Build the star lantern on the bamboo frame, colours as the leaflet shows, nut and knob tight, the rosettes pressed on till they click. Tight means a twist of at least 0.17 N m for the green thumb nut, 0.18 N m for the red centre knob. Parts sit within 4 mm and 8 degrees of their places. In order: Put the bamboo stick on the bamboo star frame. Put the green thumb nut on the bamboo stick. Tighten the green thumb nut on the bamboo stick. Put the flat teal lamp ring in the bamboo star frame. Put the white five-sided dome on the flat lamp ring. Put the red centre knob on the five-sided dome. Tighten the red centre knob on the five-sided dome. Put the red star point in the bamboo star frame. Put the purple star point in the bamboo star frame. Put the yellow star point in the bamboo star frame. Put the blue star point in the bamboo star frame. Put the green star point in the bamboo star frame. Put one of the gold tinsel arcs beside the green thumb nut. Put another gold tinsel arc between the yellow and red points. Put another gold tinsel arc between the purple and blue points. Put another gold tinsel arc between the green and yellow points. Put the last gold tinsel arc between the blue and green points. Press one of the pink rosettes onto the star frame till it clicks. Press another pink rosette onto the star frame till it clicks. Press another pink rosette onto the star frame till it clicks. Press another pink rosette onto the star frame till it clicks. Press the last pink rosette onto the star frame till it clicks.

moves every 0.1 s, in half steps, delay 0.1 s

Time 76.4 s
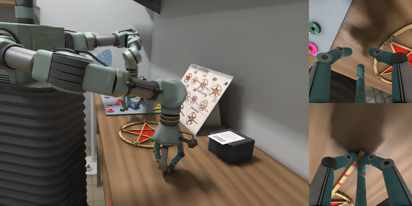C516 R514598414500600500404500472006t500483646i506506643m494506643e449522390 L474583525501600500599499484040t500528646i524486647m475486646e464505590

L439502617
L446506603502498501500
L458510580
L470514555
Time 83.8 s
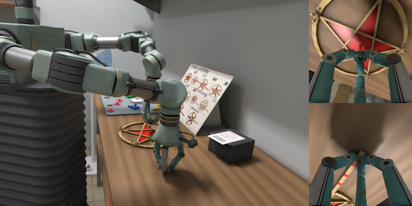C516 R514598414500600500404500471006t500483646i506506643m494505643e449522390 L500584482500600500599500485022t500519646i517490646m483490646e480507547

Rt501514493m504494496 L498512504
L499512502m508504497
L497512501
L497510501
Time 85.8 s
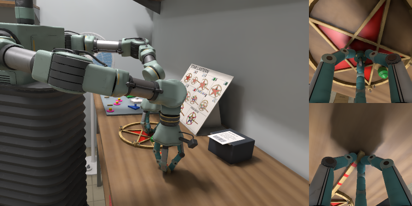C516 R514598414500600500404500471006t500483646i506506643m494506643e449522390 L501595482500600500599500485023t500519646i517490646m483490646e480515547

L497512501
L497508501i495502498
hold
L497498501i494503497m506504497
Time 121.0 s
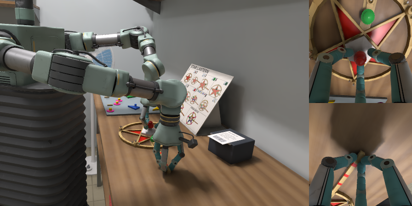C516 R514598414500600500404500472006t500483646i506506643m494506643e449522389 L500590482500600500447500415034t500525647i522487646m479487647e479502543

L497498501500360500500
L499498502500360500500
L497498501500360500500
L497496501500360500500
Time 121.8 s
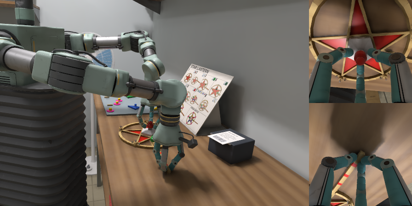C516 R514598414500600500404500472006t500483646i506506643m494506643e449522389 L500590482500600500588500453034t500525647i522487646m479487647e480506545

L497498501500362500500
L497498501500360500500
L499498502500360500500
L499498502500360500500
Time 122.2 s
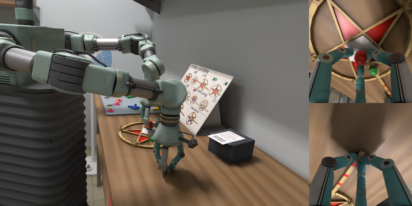C516 R514598414500600500404500472006t500483646i506506643m494506643e449522389 L500590482500600500595500531034t500525647i522487646m479487647e480510546

L497498501500360500500
L497496501498360499500
L497498501498360499500
L497498501498362499500
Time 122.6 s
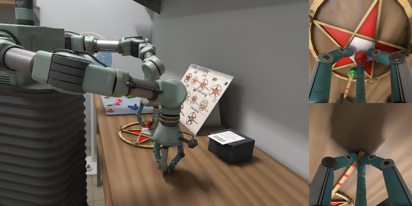C516 R514598414500600500404500472006t500483646i506506643m494506643e449522389 L500590482500600500542500591034t500525647i522487646m479487647e480513547

L497498501500368500500
L497498501500406500500
L497496501500450500500
hold
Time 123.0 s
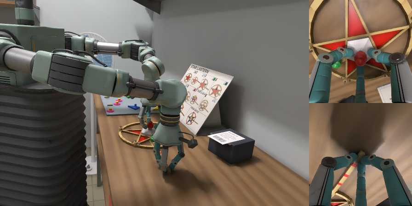C516 R514598414500600500404500472006t500483646i506506643m494506643e449522389 L500590482500600500474500597034t500525647i522487646m479487647e480518548

hold
hold
L499500502t500496500i497502500m503502500
Lt500495500i496502500m504503500
Lt500495500m504503500
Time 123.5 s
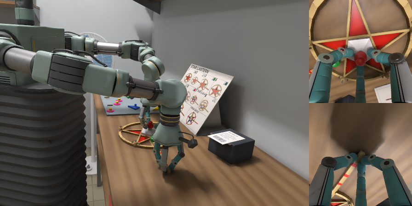C516 R514598414500600500404500472006t500483646i506506643m494506643e449522389 L500590482500600500472500596031t500523647i521488646m480488647e480518549

L499498502500508500500t500496500i496502500m504502500
Ri495489495 L499498502500544500500t500497499i497502499m504502499
L497498501500588500500t500493497i491505496m510505495
L497498501500624500500t500492496i490507495m511506494
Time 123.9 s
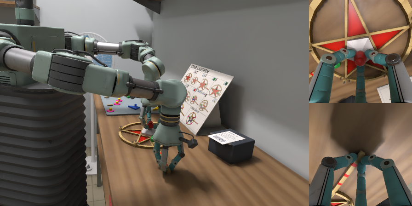C516 R514598414500600500404500472006t500483646i506506643m494506643e449522389 L500590482500600500484500599023t500519646i517489646m483490647e480518549

L497498501500636500500t500493497i492507495m509505495
L497496501500640500500i492507495m509505495
L497496501500640500500t500492496i490508494m511506494
L497496501500640500500t500490495i488509493m514507493
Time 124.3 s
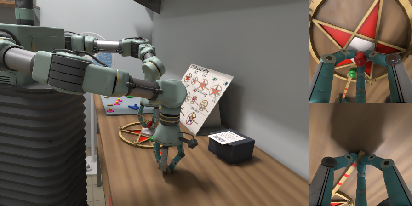C516 R514598414500600500404500472006t500483646i506506643m494506643e449522389 L500590482500600500558500581021t500518646i516490645m484491646e480514548

L497496501501640498500t500489495i487510493m515507492
L497496501501640498500t500488494i486510492m516508491
L497496501501640498500m516508491
L497496501500640500500i486511492
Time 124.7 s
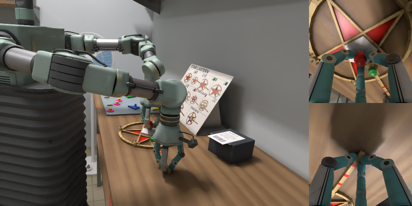C516 R514598414500600500404500471006t500483646i506506643m494506643e449522389 L500590482500600500599500513020t500518646i516490645m484491645e480511547

L497496501500640500500
L499496502500640500500i486511491m516508491
L499496502500638500500
L497496501500638500500
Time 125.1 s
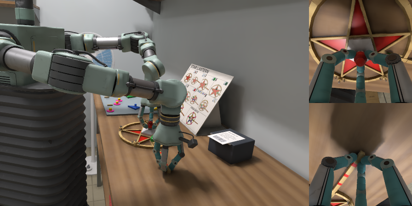C516 R514598414500600500404500471006t500483646i506506643m494506643e449522389 L500590482500600500577500437020t500518646i516490645m484491645e480507546

L497496501500640500500
L497496501501640498500t500487494i485511491m517509491
L497496501501640498500
L497496501500640500500
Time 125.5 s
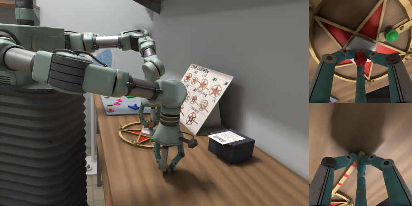C516 R514598414500600500404500472006t500483646i506506643m494506643e449522389 L500590482500600500507500400020t500518646i516490645m485491645e480505545

L497496501500640500500
L499496502500640500500
L497496501500640500500m516508492
L497496501500640500500
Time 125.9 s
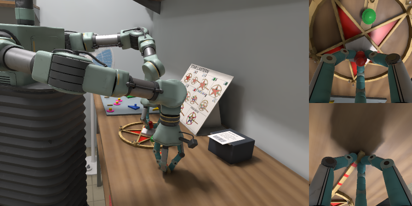C516 R514598414500600500404500472006t500483646i506506643m494506643e449522389 L500590482500600500432500426020t500518646i516490645m485491645e480503544

L497496501500640500500i486511492m515508492
L497496501501640498500
L497496501501640498500
L497496501500640500500
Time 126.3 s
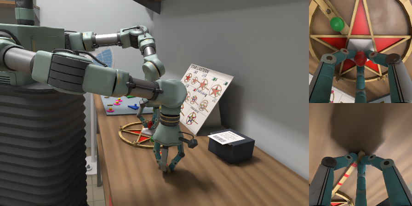C516 R514598414500600500404500472006t500483646i506506643m494506643e449522389 L500590482500600500400500499020t500518646i516490645m485491646e479501543

L497498501500632500500t500488494i487511492m514508492
L499496502500594500500
L497496501500550500500
L497496501500516500500
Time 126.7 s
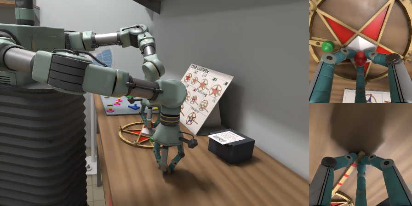C516 R514598414500600500404500472006t500483646i506506643m494506643e449522389 L500590482500600500422500563020t500518646i517491645m485491646e479500542

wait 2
L497494501t500491496i490508494m511506494
Lt500497499i496503499m504502499
Lt500501500i501500500m499500500
L497494501500492500500t500502500i502499500m498499500
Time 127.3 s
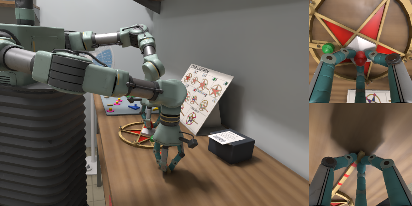C516 R514598414500600500404500472006t500483646i506506643m494506643e449522389 L500590482500600500425500566021t500519646i517490646m484491646e479500542

L499494502500454500500t500503499i503499499m497498499
L499496502500410500500t500503500i503499500
L499498502500374500500t500502500i501499500m498499500
L497498501500362500500t500502501i501499501m497498501
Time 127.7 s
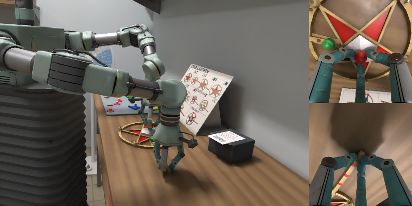C516 R514598414500600500404500472006t500483646i506506643m494506643e449522389 L500590482500600500412500548028t500522646i520489646m482489645e479500542

L497498501500360500500t500502501i501499501e501508498
L497498501500360500500
L497498501500358500500t500502500i501499500
L497498501500358500500m499500500
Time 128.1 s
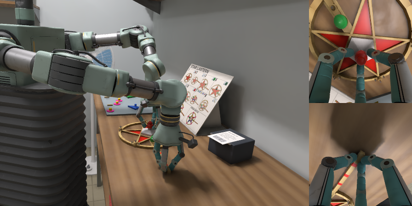C516 R514598414500600500404500471006t500483646i506506643m494506643e449523389 L500590482500600500405500470032t500524647i521488647m479488646e479501543

L497498501500358500500
L497498501498358499500
L497496501498358499500
L497496501500358500500
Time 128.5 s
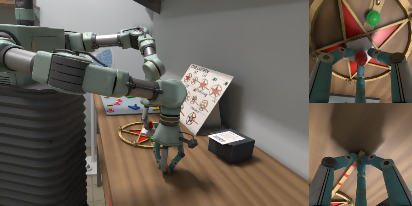C516 R514598414500600500404500471006t500483646i506506643m494506643e449523389 L500590482500600500458500409034t500526647i522487646m478488646e479502543

Ri494489494 L497496501500360500500
L497498501500360500500
L497498501500358500500
L497498501500358500500
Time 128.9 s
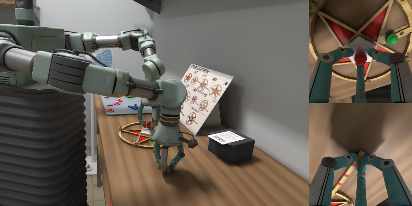C516 R514598414500600500404500472006t500483646i506506643m494506643e449523389 L500590482500600500538500407034t500526647i522487646m478488646e480505545

L497498501500358500500
L497498501500358500500
L497498501500358500500
L497498501500358500500
